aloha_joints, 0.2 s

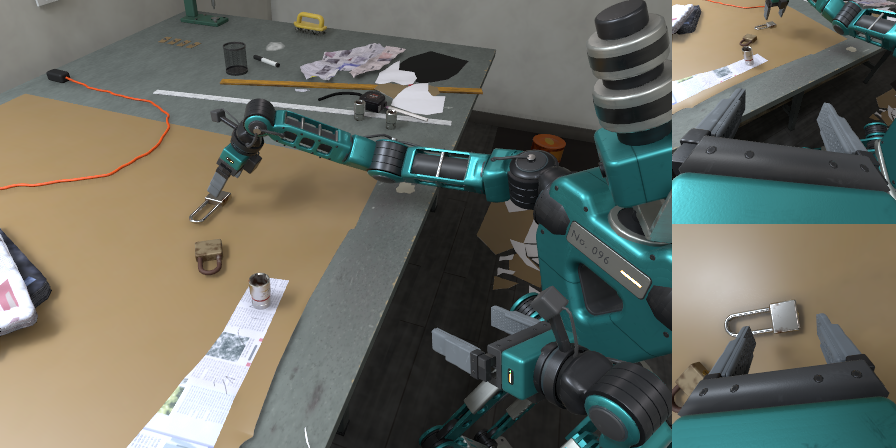R joints 70 54 -29 51 -144 86 25, 562 -641 67, 36 -37 -86, -72 -70 0, 80. L joints 50 26 -14 123 -88 85 -16, 386 46 199, 15 -91 -39, -99 -11 -12, 94. Torso joints 19. Camera 731 385 720, -32 -72 -61, -92 40 1
[0.871, 0.462, -0.250, 2.150, -1.529, 1.488, -0.281, 1.00, 1.217, 0.940, -0.505, 0.894, -2.510, 1.502, 0.441, 0.85, 0.019]

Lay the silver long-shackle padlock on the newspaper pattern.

[0.870, 0.463, -0.250, 2.151, -1.529, 1.488, -0.281, 1.00, 1.281, 0.876, -0.534, 0.687, -2.529, 1.412, 0.366, 0.67, 0.019]
